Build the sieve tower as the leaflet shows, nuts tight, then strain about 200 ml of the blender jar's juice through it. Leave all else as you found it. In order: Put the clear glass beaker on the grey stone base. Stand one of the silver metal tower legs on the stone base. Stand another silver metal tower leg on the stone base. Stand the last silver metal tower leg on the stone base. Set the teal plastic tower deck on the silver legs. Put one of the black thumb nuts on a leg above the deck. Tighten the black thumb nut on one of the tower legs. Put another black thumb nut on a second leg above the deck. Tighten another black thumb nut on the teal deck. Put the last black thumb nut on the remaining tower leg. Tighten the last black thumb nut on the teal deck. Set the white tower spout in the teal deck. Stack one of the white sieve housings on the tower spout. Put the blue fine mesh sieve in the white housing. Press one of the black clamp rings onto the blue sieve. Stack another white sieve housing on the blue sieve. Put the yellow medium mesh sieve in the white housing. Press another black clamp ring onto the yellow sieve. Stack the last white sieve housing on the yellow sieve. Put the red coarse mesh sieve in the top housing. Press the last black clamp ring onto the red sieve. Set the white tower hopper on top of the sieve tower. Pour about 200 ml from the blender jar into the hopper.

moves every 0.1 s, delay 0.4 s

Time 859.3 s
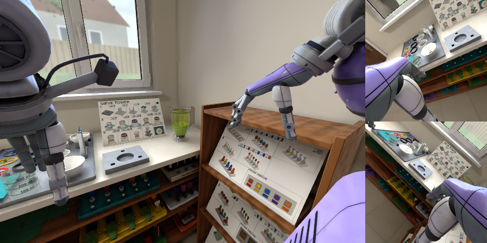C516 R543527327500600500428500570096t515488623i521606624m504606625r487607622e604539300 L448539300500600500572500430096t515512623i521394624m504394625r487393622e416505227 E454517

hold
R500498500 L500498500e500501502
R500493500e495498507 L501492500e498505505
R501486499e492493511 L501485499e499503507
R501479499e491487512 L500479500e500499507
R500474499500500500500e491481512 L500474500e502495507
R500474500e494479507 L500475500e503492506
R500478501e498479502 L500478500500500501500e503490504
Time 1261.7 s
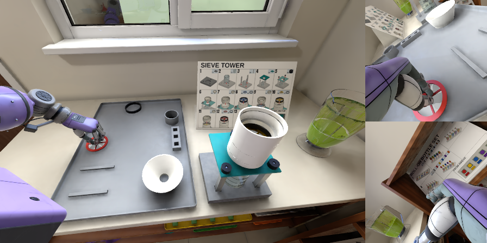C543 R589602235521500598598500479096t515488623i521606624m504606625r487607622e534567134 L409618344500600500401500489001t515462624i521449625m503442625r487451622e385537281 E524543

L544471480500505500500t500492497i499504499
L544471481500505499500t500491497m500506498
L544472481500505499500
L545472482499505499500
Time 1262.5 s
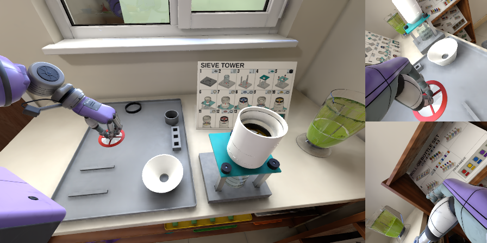C543 R589602235521500598598500479096t515488623i521606624m504606625r487607622e534567134 L441592330499600500400499502001t515462624i520450625m504442626r487451622e384516275 E524543

L536477488499504499500e506574519
L528481493500503499500e515580522
L527482494500502499500e525559526
L536478491500504500500
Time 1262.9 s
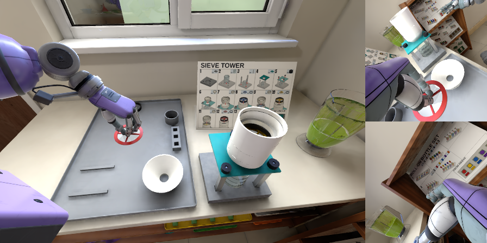C543 R589603235521500598598500479096t515488623i521606624m504606625r487607622e534568134 L461580323499600500401499511001t515462624i520450625m504442626r487451622e385518278 E524543

L544473488500505500500
L547471488500505500500
L547471489500505500500
L547471490500506500500
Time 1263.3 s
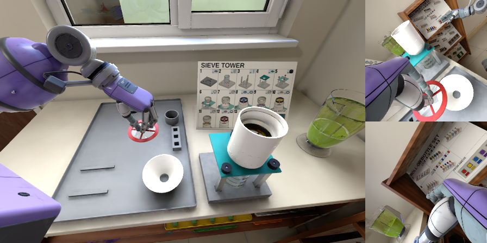C543 R589602235521500598598500479096t515488623i521606624m504606625r487607622e534568134 L474571319500600500401500515001t515462624i520450625m504442626r487451622e391546287 E524543

L548471490500506499500
L548471491500505499500
L548471491500505499500
L551477492500505499500
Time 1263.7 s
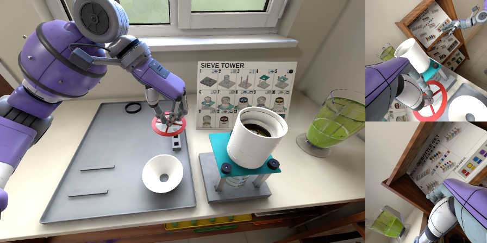C543 R589602235521500598598500479096t515488623i521606624m504606625r487607622e534568134 L494559314499600500403499523001t515462624i520450625m504442626r487451622e412555305 E524543

L553487493500506500500
L555494494500506500500
L555498494500506499500
L545504496500505499500
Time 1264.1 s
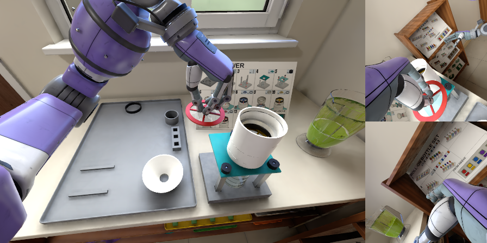C543 R589602235521500598598500479096t515488623i521606624m504606625r487607622e534568134 L515546310499600500405499531001t515462624i520450625m504442626r487451622e437549317 E524543

L530509498500503499500
L515508499t499492498m501507497
hold
L500501500
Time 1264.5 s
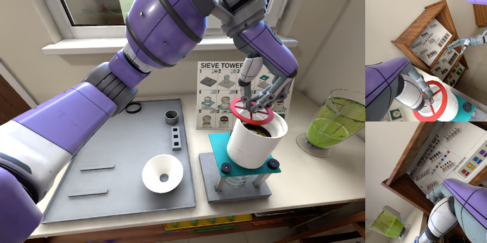C543 R589602235521500598598500479096t515488623i521606624m504606625r487607622e534568134 L538544307499600500408499539001t515462624i520450625m504442626r487451622e460544320 E524543

hold
hold
hold
L498506500501501499500
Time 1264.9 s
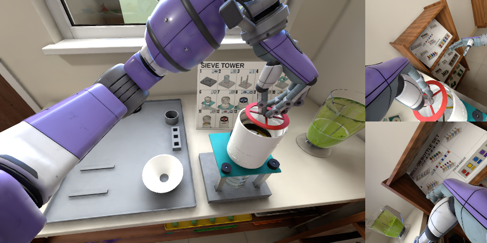C543 R589602235521500598598500479096t515488623i521606624m504606625r487607622e534568134 L544547306499600500409499541001t515462625i520450625m504443625r487451622e466544319 E524543

L497512499502501498500
L497513500
L499512500
L500514500
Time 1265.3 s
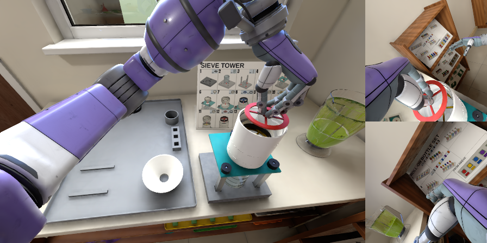C543 R589602235521500598598500479096t515488623i521606624m504606625r487607622e534567134 L544547306500600500409500541001t515462625i520450625m504443625r487451622e466544319 E524543

L500515500
L500514500
L500512500
L500507500
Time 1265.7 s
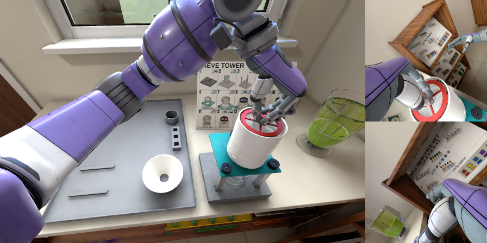C543 R589602235521500598598500479096t515488623i521606624m504606625r487607622e534567134 L543553306501600501409500541001t515462625i520450625m504443625r487451622e464548319 E524543

hold
hold
Lt500495498i500501499m500503498
Lt500501500i500500501m500501500
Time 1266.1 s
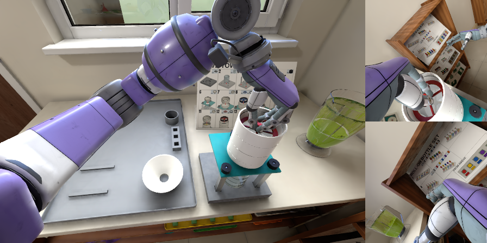C543 R589602235521500598598500479096t515488623i521606624m504606625r487607622e534567134 L543558306501600501409501541001t515462625i520450625m504443625r487451622e462552318 E524543

Li500499500m500499500r500499500
Lt500502500i500498500m500498500r500498500
Lt500502500i500497500m500497500r500497500
Lt500503500i500496500m500497500r500496500
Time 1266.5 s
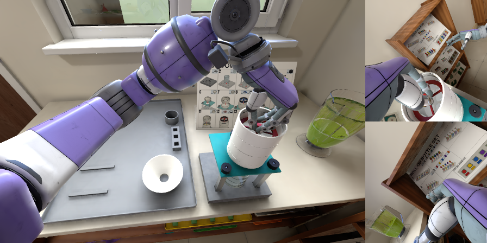C543 R589602235521500598598500479096t515488623i521606624m504606625r487607622e534567134 L543558306501600501409500541002t515463624i520450625m504442625r487451622e462552318 E524543

Lt500509500i500486500m500491500r500489500
Lt500513500i500485500m500490500r500484500
Lt500512500r500488500
Lt501509499m500497500r500493500
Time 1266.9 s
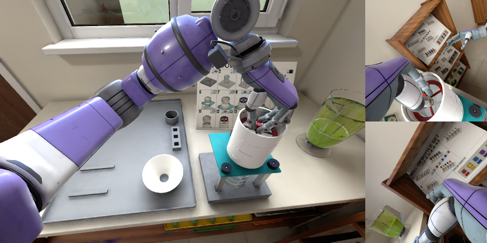C543 R589602235521500598598500479096t515488623i521606624m504606625r487607622e534568134 L543558306501600501409500541006t515465624i521448625m504440625r487449622e462552318 E524543

Li500499500m500498500
Lt500501499r500498500
L500488500t500497500m500501500
L500467500t500492500i500502500
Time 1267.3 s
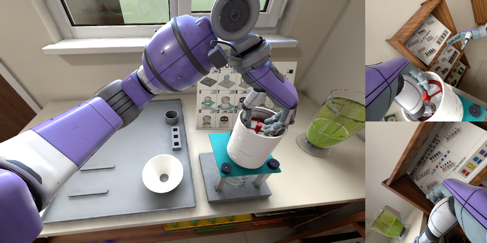C543 R589602235521500598598500479096t515488623i521606624m504606625r487607622e534568134 L543558306501600501409500541030t515477624i521433625m504431625r487434622e462553318 E524543

L500463500t501488499i500504499m500503499
L500480500
L500496500t500503501i500498500m500500501
Li500497501m500500501
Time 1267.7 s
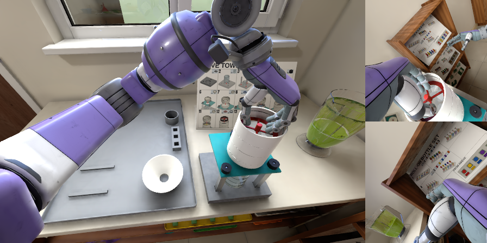C543 R589602235521500598598500479096t515488623i521606624m504606625r487607622e534567134 L543554306501600501409501541030t515477623i521433625m504431625r487432622e462552318 E524543

hold
L496498503500498500500t499505501i500496501m500497500r500497500
L489495509499495500500
L479494518499491500500
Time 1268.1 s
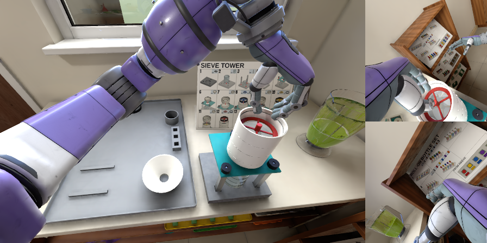C543 R589602235521500598598500479096t515488623i521606624m504606625r487607622e534568134 L543547306501600501409500541022t516470623i521434624m504433625r487432622e465545319 E524543

L467497527499487500500t500501500
L459501533498484500500
L458504534498483500500e455503498
L459511534498483500500
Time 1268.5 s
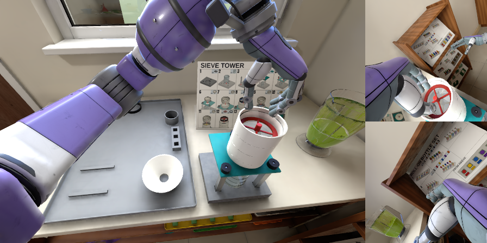C543 R589602235521500598598500479096t515488623i521606624m504606625r487607622e534568134 L540545309501600501407501537031t515476625i521430626m504430626r487429622e463545320 E524543

L462519532499485500500
L463525531499485500500
L463528531499485500500
L463527530498485500500
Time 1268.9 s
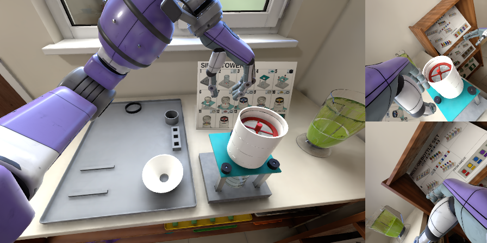C543 R589602235521500598598500479096t515488623i521606624m504606625r487607622e534567134 L523546323502600499401502514032t515477625i521430626m504429626r487429622e446546319 E524543

L463526530499485500500
L463527531499485500500
L464527530499485499500
L464527530499485499500
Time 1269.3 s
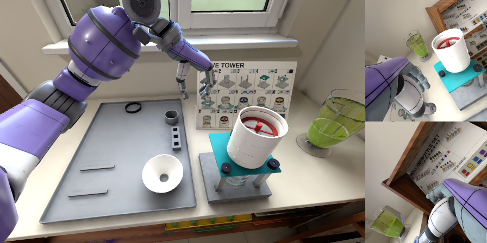C543 R589602235521500598598500479096t515488623i521606624m504606625r487607622e534567134 L507557336503600497400502491032t515477625i521430626m504429626r487429622e429551314 E524543

L463527530499485499500
L463527530499485499500
L463527530499485500500
L463527530499485500500
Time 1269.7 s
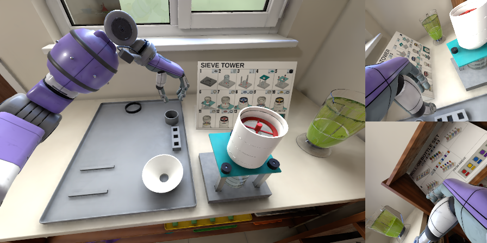C543 R589602235521500598598500479096t515488623i521606624m504606625r487607622e534567134 L491568349505600495405503469032t515477625i521430626m504429626r487429622e415555307 E524543

L464527529500486499500e489499491
L464527530500486499500
L463527531500485499500
L464527530500485499500
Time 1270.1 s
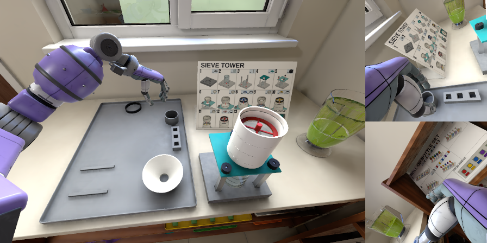C543 R589602235521500598598500479096t515488623i521606624m504606625r487607622e534567134 L475580362507600494415503448032t515477625i521430626m504429626r487429622e407556301 E524543

L464527529499485499500
L464526529499485499500
L464527530500485499500
L464527531501485499500
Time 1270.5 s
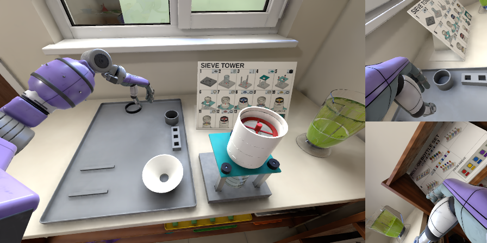C543 R589602235521500598598500479096t515488623i521606624m504606625r487607622e534567134 L459592376510599495428504431032t515477625i521430626m504429626r487429622e404557298 E524543

L464526531500485499500
L470525525500487500500
L481523516500491500500
L491517509
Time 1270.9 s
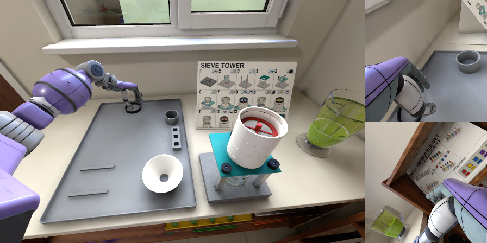C543 R589602235521500598598500479096t515488623i521606624m504606625r487607622e534567134 L443604388513599497445504417032t515477625i521430626m504429626r487429622e407560299 E524543

L498508504
hold
hold
hold
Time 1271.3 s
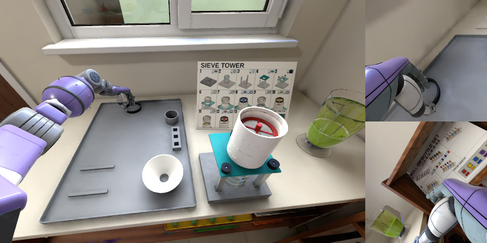C543 R589602235521500598598500479096t515488623i521606624m504606625r487607622e534567134 L432614397515599498459504409032t515477625i521430626m504429626r487429622e414562304 E524543

Lt500515500i501508501m500488500r500509501
Lt501526501m500484502
Lt502529499i500509500m500484501r500510500
Lt502528495i500508499m500485500r500507499
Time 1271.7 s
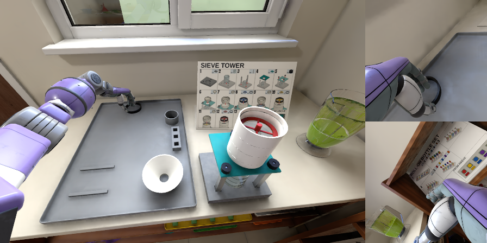C543 R589602235521500598598500479096t515488623i521606624m504606625r487607622e534567134 L432615398515599498459505409032t515477625i521430626m504429626r487429622e416562305 E524543

Lt500526492m500486499
Lt499519492i500503499m500490498
Lt499511495
hold
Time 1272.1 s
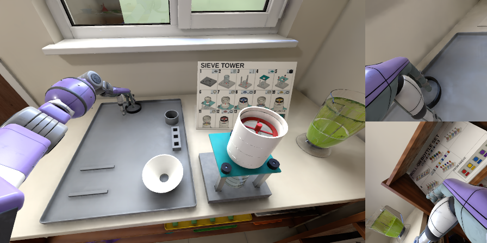C543 R589602235521500598598500479096t515488623i521606624m504606625r487607622e534567134 L432615398515599499459505409063t516504625i521439626m504413627r487439622e416562305 E524543

Lt500502499m500499500
hold
hold
L500508500501499500500t500499501
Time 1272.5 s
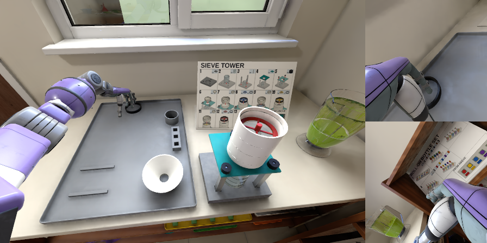C543 R589602235521500598598500479096t515488623i521606624m504606625r487607622e534567134 L432615398515599499459505409089t516526617i521443625m504401625r487442622e416562305 E524543

L499516501
L499517501
L500512501t500504498
L501507499500500501500
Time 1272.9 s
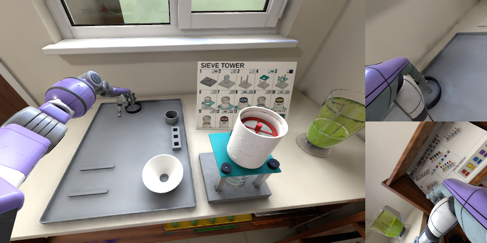C543 R589602235521500598598500479096t515488623i521606624m504606625r487607622e534567134 L432615398515599499459505409090t516526617i521443625m504400625r487442622e416562305 E524543

hold
hold
hold
L499503500499500499500t500502499
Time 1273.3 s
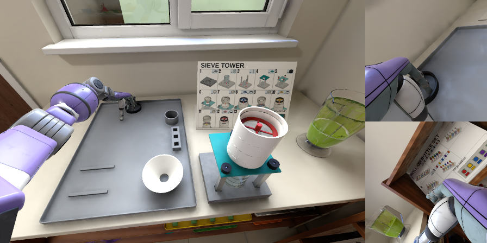C543 R589602235521500598598500479096t515488623i521606624m504606625r487607622e534567134 L432621399515599500460506408088t516524618i521443625m504400625r487443622e419564305 E524543

L499504500
L500504500499501500500
hold
hold
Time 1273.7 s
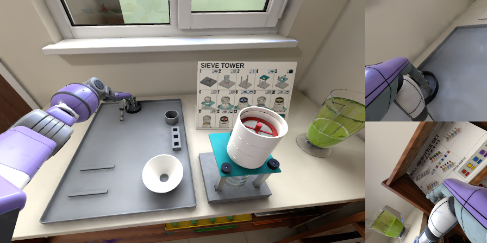C543 R589602235521500598598500479096t515488623i521606624m504606625r487607622e534567134 L432621398514599500460505409089t516525618i521443625m504400625r487443621e418564305 E524543

hold
Li500506498m500494499r501503499
hold
Lm500494499r500503499
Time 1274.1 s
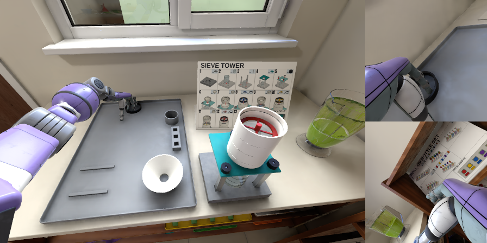C543 R589602235521500598598500479096t515488623i521606624m504606625r487607622e534567134 L432621399514599499459505409089t516525618i521443625m504400625r487444621e420563306 E524543

Lm500494499
Lm500494499
Lm500495499
Lm500494498
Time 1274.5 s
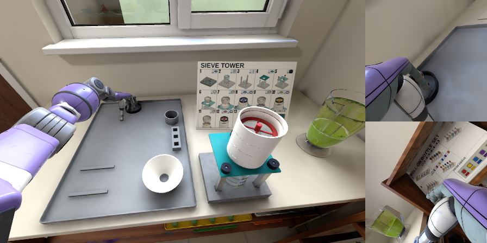C543 R589602235521500598598500479096t515488623i521606624m504606625r487607622e534567134 L432622399514599499459505409089t516525618i521448623m504395624r488446620e420563306 E524543

Lm500494498
Lm500494498
hold
Li500502499
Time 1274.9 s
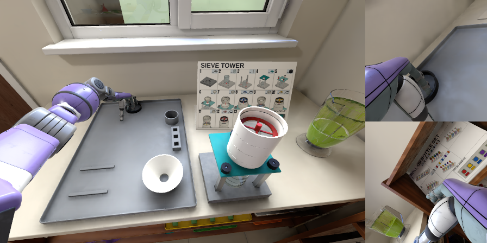C543 R589602235521500598598500479096t515488623i521606624m504606625r487607622e534567134 L432622399514599499459505409091t516526617i521448623m504390624r488447620e420563306 E524543

hold
Lm500495499
L500502499i499502499
L499499499
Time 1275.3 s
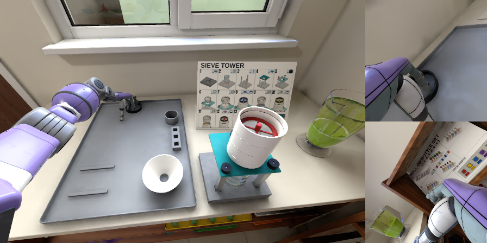C543 R589602235521500598598500479096t515488623i521606624m504606625r487607622e534567134 L432622399514599499459505409093t516526617i521448624m504389623r488447620e420563306 E524543

L499494499
L500481500
L502468500
L507461494500502500500
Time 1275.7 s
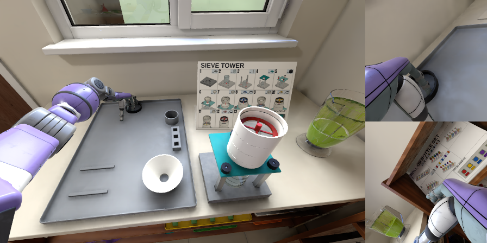C543 R589602235521500598598500479096t515488623i521606624m504606625r487607622e534567134 L432622399514599499459505409093t516526617i521448623m504389623r487447620e420563306 E524543

L515462486500504499500e475490488
L524468478500507499500
L532472472500509499500
L535474468500510499500m499496499
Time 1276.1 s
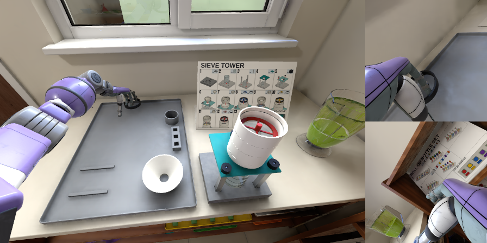C543 R589602235521500598598500479096t515488623i521606624m504606625r487607622e534567134 L432612398514599499459505409093t516526617i521448623m504388623r487446620e416562305 E524543

L535474469500510499500
L535474469500511499500
L536474469500511499500
L534475469500510499500m500496499
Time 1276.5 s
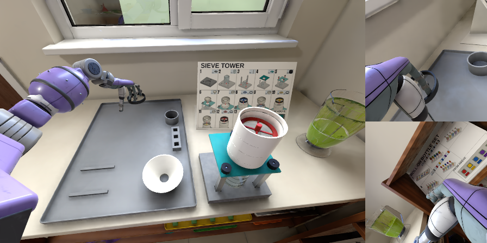C543 R589603235521500598598500479096t515488623i521606624m504606625r487607622e534568134 L444599388514599498450505414093t516526617i521448623m504388623r487446620e406559299 E524543

L534474469500510499500m501496499
L534474470500510499500
L535474470500510499500m502496499
L536474469500510498500
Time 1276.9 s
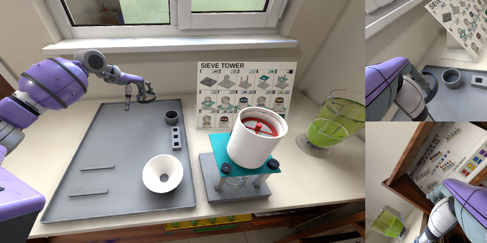C543 R589603235521500598598500479096t515488623i521606624m504606625r487607622e534568134 L460586373514599496436506424093t516526617i521448623m503388623r487446620e400555295 E524543

L535474469500511499500m500496499
L534474470500510499500m498496499e511497512
L536474469500510499500i500501500m497496499
L534475470499510499500m497496499
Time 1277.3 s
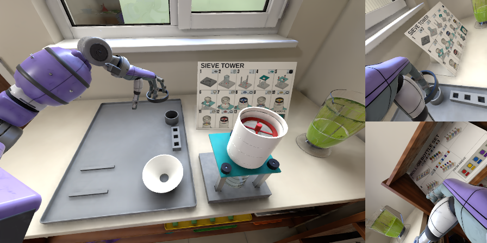C543 R589603235521500598598500479096t515488623i521606624m504606625r487607622e534568134 L473576361514599495426507433093t516526617i521448623m505388623r487446620e400554296 E524543

L535474469499511499500
L535474469500510499500i500503499m499496499
L535474470500510499500m501495499
L535474469500510499500m503495499
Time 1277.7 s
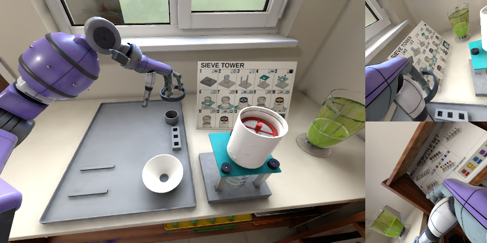C543 R589602235521500598598500479096t515488623i521606624m504606625r487607622e534567134 L488565348515599493417508444094t516526617i521447624m503388623r487446620e405553300 E524543

L534475470500510499500m504495499
L534476470500510499500r501502499
L536476468500510499500m502494499
L538483467500511499500m499494498
